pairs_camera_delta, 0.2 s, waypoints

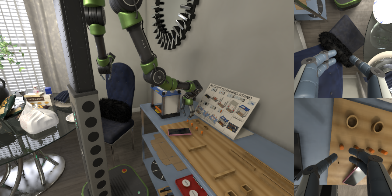R 306 130 1090, 7 97 25, 56 17 -81, 27, tips 0 -22 146, 12 22 147, -12 22 146. L -438 -208 1547, 1 94 35, -97 9 -21, 32, tips 0 25 145, 12 -24 146, -12 -25 147. Base. Camera 582, -2 -94 -34

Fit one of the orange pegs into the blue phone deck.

R: position x=+1 y=+12 z=+3 rotation rx=+0.2 ry=+0.1 rz=-0.2 thumb thumb_x=+0 thumb_y=+0 thumb_z=+0 index index_x=+0 index_y=+0 index_z=+0 middle middle_x=+0 middle_y=+0 middle_z=+0 | L: position x=+0 y=+0 z=+0 grip=+1 thumb thumb_x=+0 thumb_y=+0 thumb_z=+0 index index_x=+0 index_y=+0 index_z=+0 middle middle_x=+0 middle_y=-1 middle_z=+0 | base forward=+0 left=+0 turn_left=+0.0
